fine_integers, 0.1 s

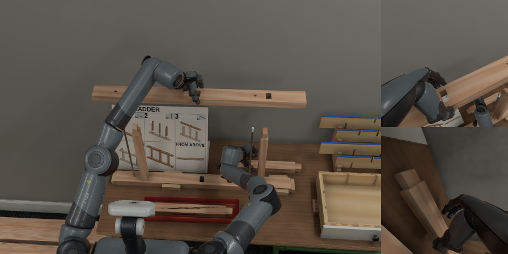R 739 -352 38, -1 -56 -83, 100 -1 0, 60, tips 17 9 124, 27 85 125, 6 85 124, -13 40 67. L 638 -133 531, 0 -31 -95, -100 0 0, 51, tips 17 -18 123, 27 -86 125, 6 -86 125, -14 -43 56. Base. Camera -587 -267 1692, 68 9 -73, 8 -100 -5
73941,-35211,3774,18956,18710,-5789,5957,1656,879,12385,2702,8485,12487,560,8486,12425,-1312,4048,6678,63847,-13284,53145,20505,-20501,3224,5089,1711,-1834,12349,2711,-8579,12462,560,-8568,12453,-1357,-4283,5602,0,0,0

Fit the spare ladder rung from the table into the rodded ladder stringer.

73827,-35180,2646,18947,18689,-5774,5985,1668,900,12385,2747,8502,12488,560,8506,12428,-1315,4045,6704,63737,-13242,53351,20506,-20509,3247,3634,2158,-4951,11440,2710,-6973,12278,460,-6865,12053,-1341,-4240,5639,17,0,3
